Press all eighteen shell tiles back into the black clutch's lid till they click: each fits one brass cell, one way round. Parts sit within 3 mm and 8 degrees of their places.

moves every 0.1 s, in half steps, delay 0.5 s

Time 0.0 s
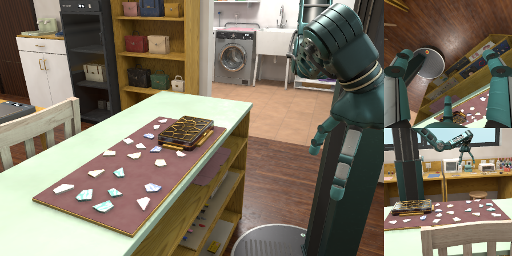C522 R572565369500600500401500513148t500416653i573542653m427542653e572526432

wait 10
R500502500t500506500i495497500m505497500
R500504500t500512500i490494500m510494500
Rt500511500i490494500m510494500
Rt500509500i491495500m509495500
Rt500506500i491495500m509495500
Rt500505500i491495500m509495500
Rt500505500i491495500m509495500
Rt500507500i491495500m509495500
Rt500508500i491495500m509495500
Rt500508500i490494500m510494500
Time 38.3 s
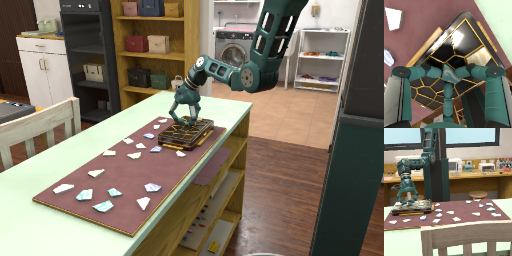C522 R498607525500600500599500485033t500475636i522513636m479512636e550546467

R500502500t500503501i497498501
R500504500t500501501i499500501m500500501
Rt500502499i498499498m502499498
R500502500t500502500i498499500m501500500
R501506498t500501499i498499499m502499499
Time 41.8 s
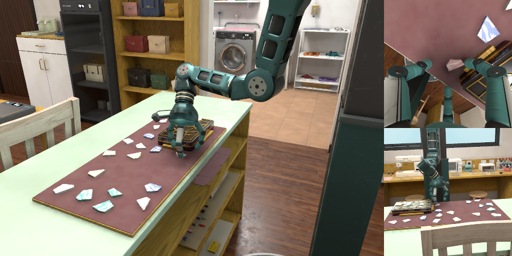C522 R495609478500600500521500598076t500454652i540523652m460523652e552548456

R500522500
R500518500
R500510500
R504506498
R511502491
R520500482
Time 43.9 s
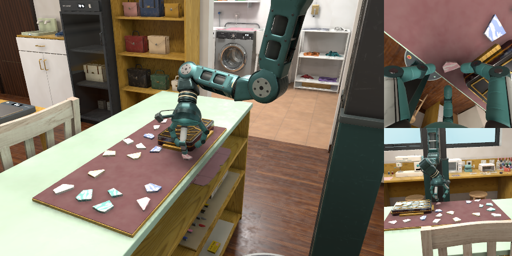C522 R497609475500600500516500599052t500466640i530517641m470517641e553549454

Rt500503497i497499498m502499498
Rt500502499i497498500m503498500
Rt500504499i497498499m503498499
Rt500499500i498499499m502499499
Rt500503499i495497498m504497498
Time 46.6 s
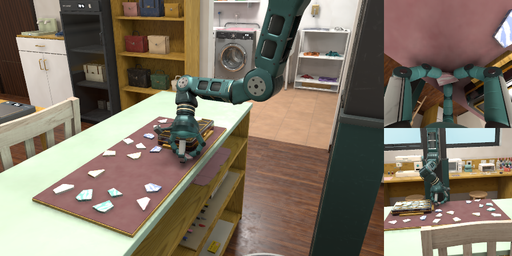C522 R496619476500600500516500599027t500477636i519511636m481511636e551548456

R510440531553440546500
R508442539561432527500
R504446544566430506500
R504450548568430493500
R502454550568430478500
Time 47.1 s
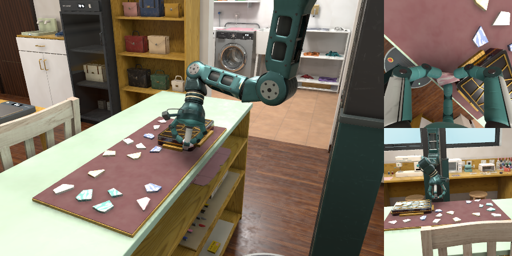C522 R497604480470594515494482598027t500477636i518511636m481511636e564549446

R504458551566432467500
R503460553563434460500i497497498m503497498
R503462553557434454500
R501462552549430446500
R499464552540430440500i498497498m503497498
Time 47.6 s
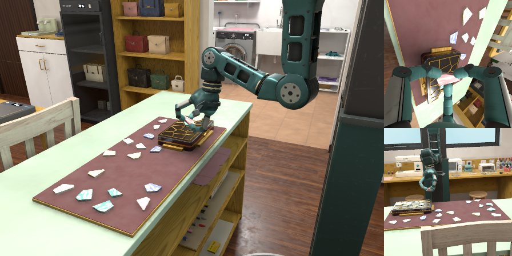C522 R498589493447576537441435549027t500477636i518511636m481511636e570549442

R499470552527428436500i498497498m503497498
R499472552510428432500i498497499m503497498
R499474552494426433500i498497499m503497498
R501476549480424436500i498497499m503497498
R501478549475420444500i498497498m503497498
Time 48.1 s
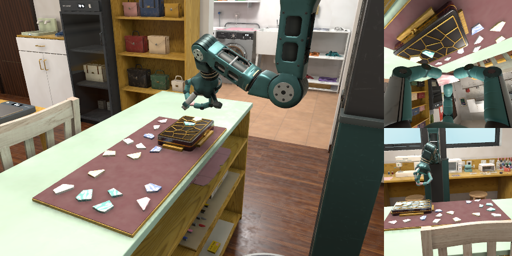C522 R499579507455580541411465469027t500477636i518511636m481511636e563549447

R501480552475414454500i498497498m503497498
R505482554485406473500i498497498m503496498
R506486552493404488500i498497499m503496498
R506496541499424497500i498497499m503496498
R505504525502448501500i498497499m503496498
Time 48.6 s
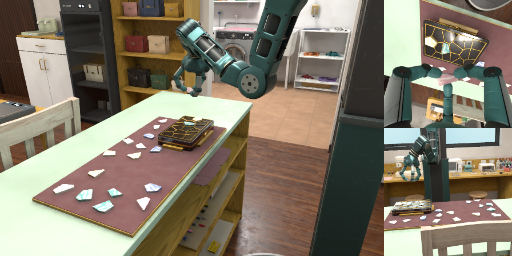C522 R500573519485598514442503418027t500477636i519511636m481511636e547547459

R502506511502474501500i498497498m503496498
R501502503502492501500i498497498m503496498
R498500499i498497498m503496498
Ri498497499m503496498
R500502500i498497499m503496498
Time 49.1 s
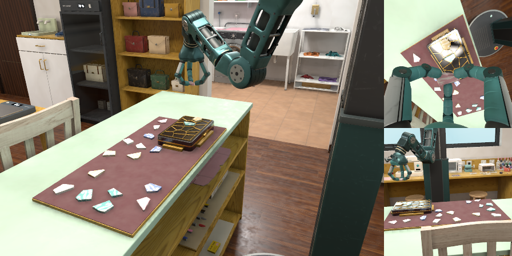C522 R502570532500600500521500402027t500477636i519511636m482511636e543544471

R500508500i498497499m503496498e500508500
R500520500i498497498m503496498e500520500
R500534500i498497498m503497498e500534500
R500544500i498497498m503497498e501542498
R501554498i498497499m503497498e502544497
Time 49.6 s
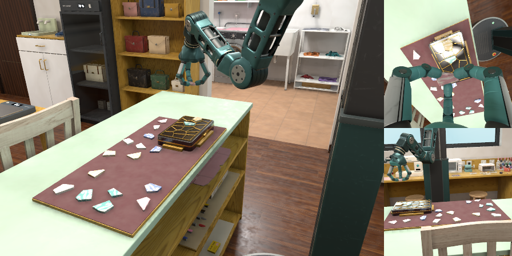C522 R502571533500600500525500403027t500477636i519511636m482511636e543544470

R500548500i498497499m503497498e501542498
R500540500i498497499m503497498e500540500
R500538500i498497499m503497498e499540502
R500542500i498497499m503497498e500542500
R500540500i498497498m503497498e500542500
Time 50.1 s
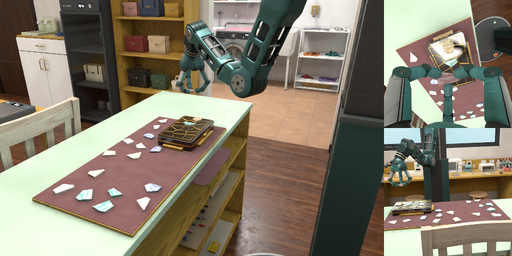C522 R502581533500600500525500403027t500477636i518511636m482511636e544553470

R500540500i498497498m503497498e499540502
R500540500i498497498m503497498e500540500
R500538500i498497499m503496498e499540502
R500536500i498497499m503496498e499540502
R500528500i498497499m503497498e497538505
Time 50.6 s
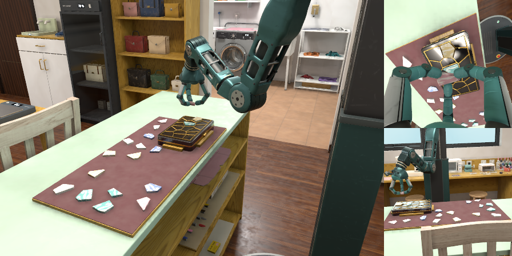C522 R502593533500600500525500403027t500477636i519511636m482511636e544564470

R500514500i498497498m503497497e497524505
Ri498497498m503497498
Ri498497498m503497498
Ri498497498m503497498
Ri498497499m503496498
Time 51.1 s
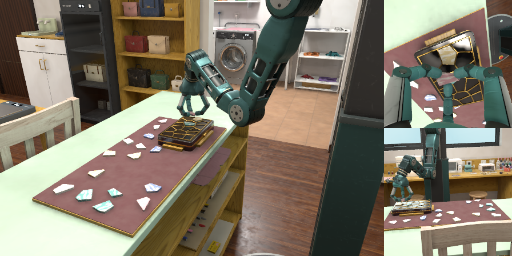C522 R502603533500600500525500403027t500477636i519511636m482511636e544575470

Ri498497499m503496498
R500506500i498497499m503496498
R499512497498500499500i498497498m503497498
R499512497i498497498m503497498
Ri498497498m503497498
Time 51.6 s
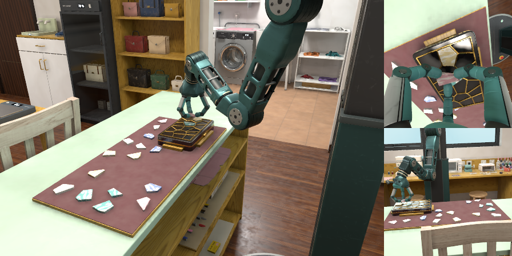C522 R502603533500600500525500403027t500477636i518511636m482511636e543576471

Ri498497499m503496498
Ri498497499m503496498
Ri498497499m503496498
Ri498497498m503497498
Ri498497498m503497498
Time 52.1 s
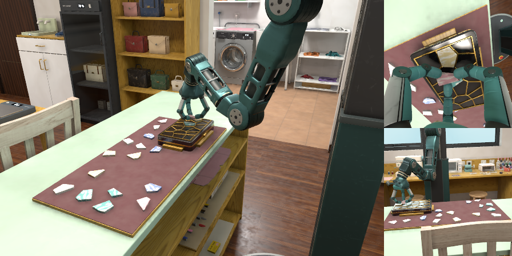C522 R502605532500600500525499403027t500477636i518511636m482511636e544577470

Rt500502500i498497498m503497498
Ri498497499m503496498
R500504500500496500500i498497499m503496498
R501510498500494500500t500502499i498497499m503496498
R503512499500494500500i498497499m503496498
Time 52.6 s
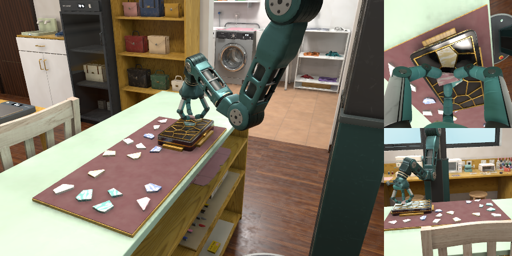C522 R502605532500600500525500403027t500477636i518511636m482511636e544577470

R502510501i498497499m503497498
R500506500t500501499i499498499m501498499
R500504500t500499500i500500499m499500500
Ri501501500
R500502500t500498500i502501500m498501500
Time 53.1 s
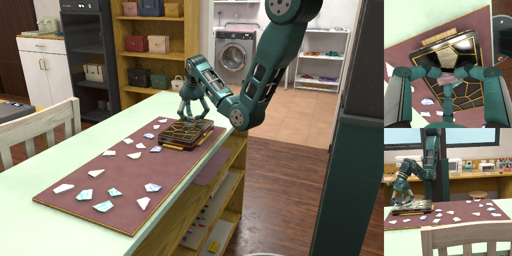C522 R502607532500600500528499404027t500477637i519511636m482511636e544577469

R500496500t500497500i502501500m498501500
R500490500t500500499i501500500m500500499
R496488499t500508500i494497500m506496500
R491492499t500513500i490494500m510494500
R493496500t500512500i490494500m510494500
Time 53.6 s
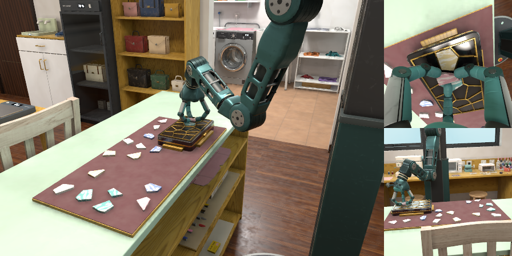C522 R502608532500600500528499404030t500476637i520511636m480511637e545577469

R497500501t500501499i498499498m502499498
R500502500t500501498i497498497m503498497
R500504500t500499500i499500500m500500501
Rt500502500i497498500m503498500
R500504500i497498499m503498499
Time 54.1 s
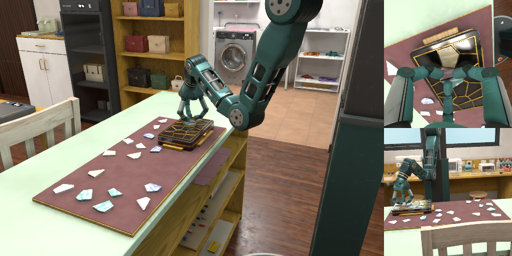C522 R501606532500600500528500404012t500486637i513507637m487507637e544577470

Rt500502501i499500501m501499501
R500502500t500501500i499500500m501500500
R500502500t500502499i498499499m502499499
R501504498t500501500i500500501m499500500
R501508498
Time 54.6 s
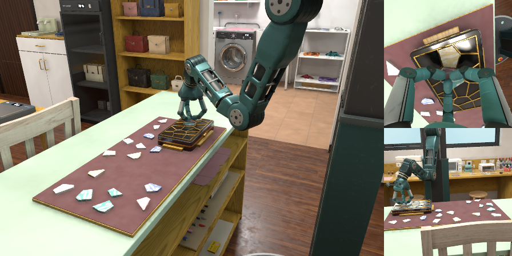C522 R501606532500600500528500404007t500487636i510506635m491505635e544577470

R501512498
R501516498
R502522497500500500500t500500501i501501501m499500501
R502524497
hold
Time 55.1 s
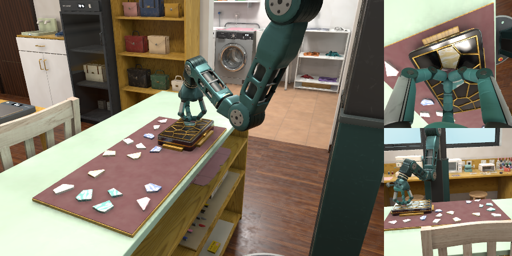C522 R501608532500600499528499404005t500489636i509505636m491505635e544577469

R502522497i502501503m499501503
Rt500499503
Rt500497503i504502503m497502503
R501510498t500491503i510506503m491505503
R501492498498500499500t500483503i517510503m484509503
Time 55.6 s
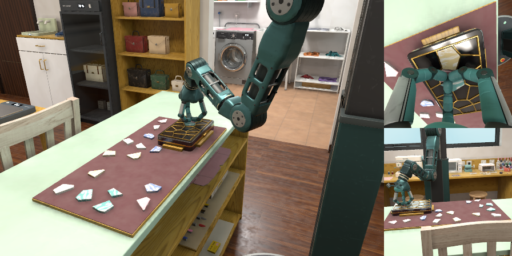C522 R501608532499600501528501404005t500489635i509505635m491505635e545577469

R488474497500504500500t500475503i523513502m478513502
R467466492502510501500t500484500i513508500m486508500
R438466485500518500500t500502499i498499499m501500499
R412474477498526499500t500504498i497498499m502499499
R397484474498532499500t500498501i502501502m498501502
R393494473498534499500t500491507i510506510m490506510
R394506472500532500500t500485515i510506513m490506513
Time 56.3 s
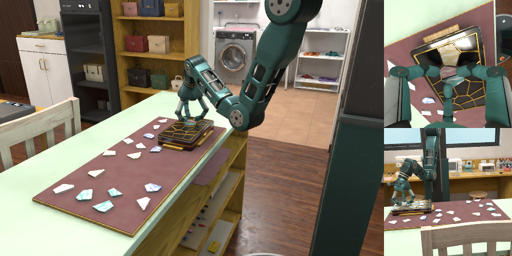C522 R498604531499600501525501403049t500467638i529516637m472516637e542576470

R396520471500532500500t500488513i509505511m491505511
R421532478500526500500i506504507m494503507
R453538487500514500500
R479534495499506502500
R494524498t500499500
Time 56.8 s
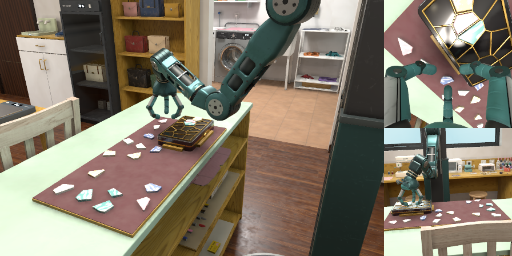C522 R470601525500600500496500400061t500462645i534520646m466520646e522567474

R500512500
hold
hold
hold
hold
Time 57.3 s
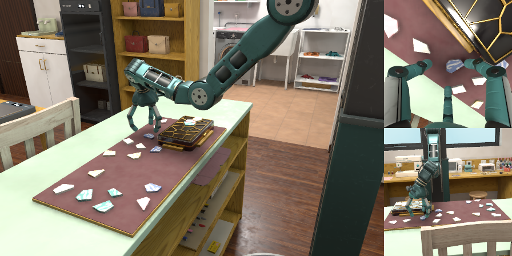C522 R458609521500600499483500401075t500455652i540523652m460523653e513561474

R502510501
R500520500
R500522500
R500518500
R499510502502500501500
R498506503
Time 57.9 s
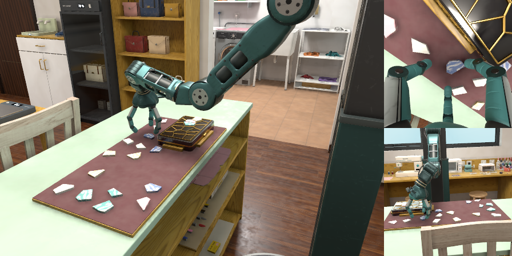C522 R458611521500600499483499401076t500454653i540523652m460523653e513561474

R489502505
R481500511
R475498515
R475500515
R475500515
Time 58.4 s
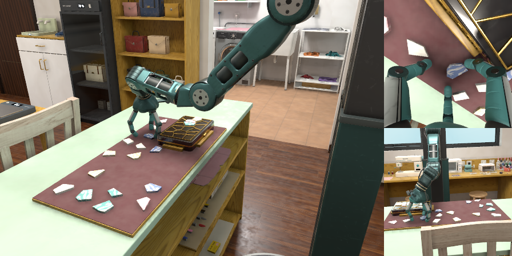C522 R458615522500600500483500401076t500454653i540523652m460523653e513561473

R478500514
R487498508
R496496502
R501488498
R505478496500498500500t500503498i498499499m503499498
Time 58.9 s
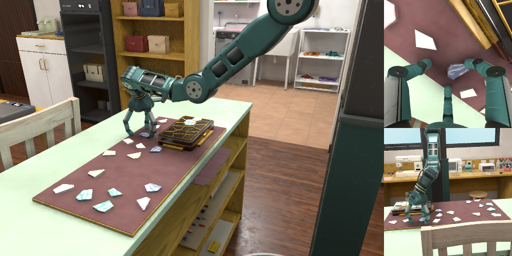C522 R452615525500600500483500401076t500454653i540523652m460523653e507555477

R511474488500488500500t500508492i493496492m507496491
R515478481500478500500t500511487i490494487m510494486
R515498481501478498500t500510491i494497495m505497496
R512516486501482498500t500505499i496498499m504498499
R506522492498490499500t500499500i498499495m502499495
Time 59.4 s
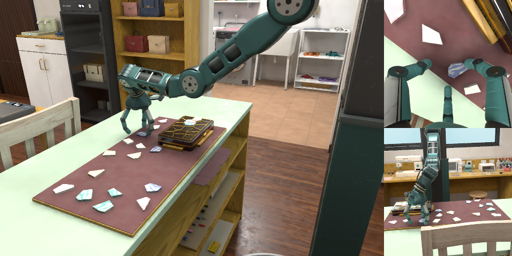C522 R451612526500600500484500401075t500455652i540523652m461523652e506553478

R501518498t500499498m502499494
R499510502t500500495m501500495
Rt500502498i501500500m499500500
Rt500501501i497498499m504498498
Rt500501498i498499498m502499498
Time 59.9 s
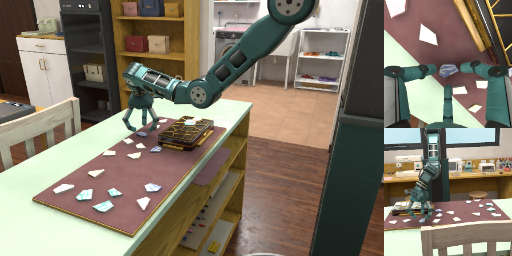C522 R454612522500600500500500400051t500466643i530517643m471517643e512560474

Rt500501500i498499498m502499499
Rt500503497i496498497m503498498
Rt500501498i501500500m499500500
hold
Ri502501501
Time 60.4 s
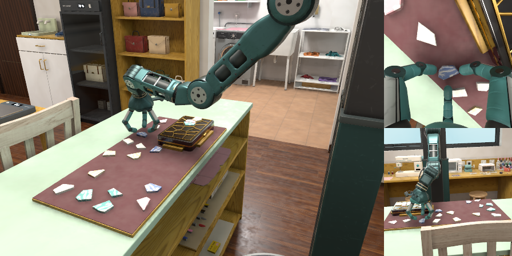C522 R454613522500600500500500400046t500467640i527516637m474515637e512560474

hold
R500504500500498500500
R501518498500492500500
R499530497500488500500t500501500i498499500m502499500
R499528497t500504500i496498500m504498500
R500518500
R500510500501498503500t500505500i496498500m504498500
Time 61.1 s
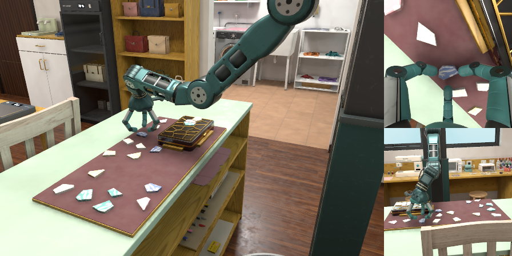C522 R454614522500600500501500400045t500469636i527515636m473515636e512560474

Rt500504500i496498500m504498500
R500500500500500500500i496498500m504498500
Rt500498500i499499500m499500500
R500502500t500500499i498499498m502499498
Rt500501499i497498498m503498498
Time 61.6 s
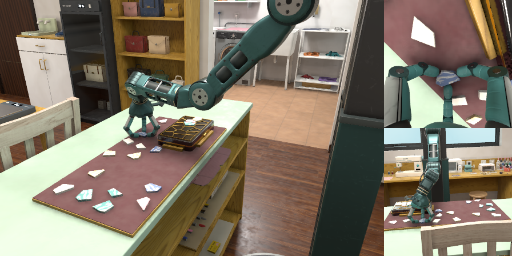C522 R454619522500600500507500400037t500473636i523513636m477513636e513561473

R500500500t500503499m504498498
R500490500m503498499
R503478499t500501500
R512464496500496500500
R526454491500492500500
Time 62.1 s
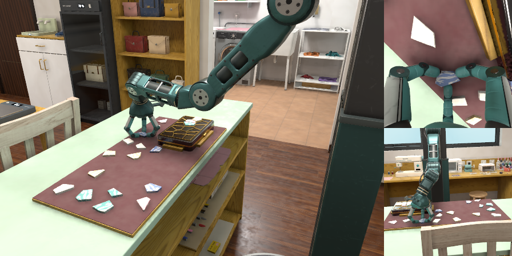C522 R454619522500600500507500400034t500474636i521512636m478512636e513561473

R551450481500486500500
R576452474500480500500t500502499
R591460470498478499500
R597468467499476497500
R598480465499474497500
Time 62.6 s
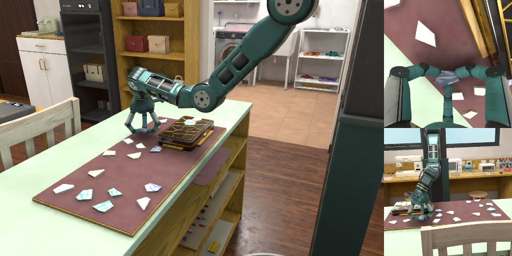C522 R456612521500600500509500400033t500474636i521512636m479512636e516564472

R595490467498474499500
R573502474498480499500
R547512484498488499500
R523516491
R506516499
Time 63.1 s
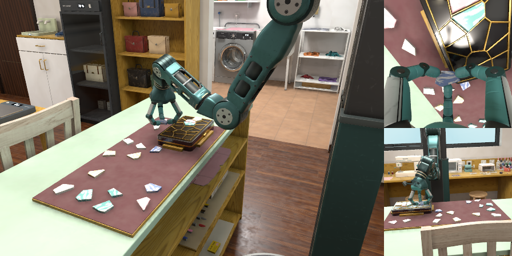C522 R480602512500600501530501405033t500474636i521512636m479512636e535576464

R499510502
hold
hold
hold
hold
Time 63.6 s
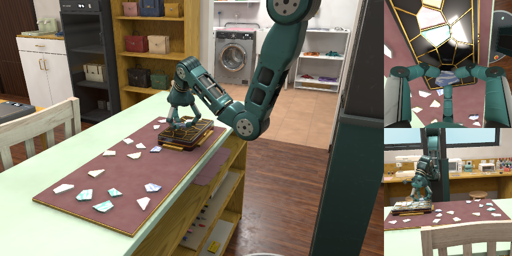C522 R492604508499600500540500408033t500474636i521512636m479512636e546579459

R501510498500496500500
R501520498501492498500
R501518498
R501512498500498500500i498499500
R500506500t500501500i499500500m501499500
